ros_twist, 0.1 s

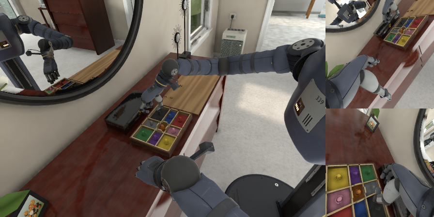R 650 -128 903, 0 0 -100, 87 49 1, 17, tips 17 24 106, 17 69 107, 6 43 74, -10 41 65, -21 38 58. L 539 225 951, 0 0 -100, -77 64 0, 96, tips 15 12 123, 21 -106 124, 4 -106 125, -13 -107 122, -28 -104 102. Base. Camera 443 475 1461, 19 -73 -65, -98 -18 -9

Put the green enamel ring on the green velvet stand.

right_twist: {linear: {x: -0.138, y: -0.177, z: 0.000}, angular: {x: 0.02, y: 0.00, z: -0.14}}
right_gripper: {position: 0.018}
right_thumb: {thumb_x: 0.000, thumb_y: 0.000, thumb_z: 0.000}
right_index: {index_x: 0.000, index_y: 0.000, index_z: 0.000}
right_middle: {middle_x: 0.000, middle_y: 0.000, middle_z: 0.000}
right_ring: {ring_x: 0.000, ring_y: -0.011, ring_z: 0.005}
right_little: {little_x: 0.000, little_y: 0.000, little_z: 0.000}
left_twist: {linear: {x: 0.000, y: 0.000, z: 0.000}, angular: {x: 0.00, y: 0.00, z: 0.00}}
left_gripper: {position: 0.096}
left_thumb: {thumb_x: 0.000, thumb_y: 0.000, thumb_z: 0.000}
left_index: {index_x: 0.000, index_y: 0.000, index_z: 0.000}
left_middle: {middle_x: 0.000, middle_y: 0.000, middle_z: 0.000}
left_ring: {ring_x: 0.000, ring_y: 0.000, ring_z: 0.000}
left_little: {little_x: 0.000, little_y: 0.000, little_z: 0.000}
cmd_vel: {linear: {x: 0.000, y: 0.000}, angular: {z: 0.00}}
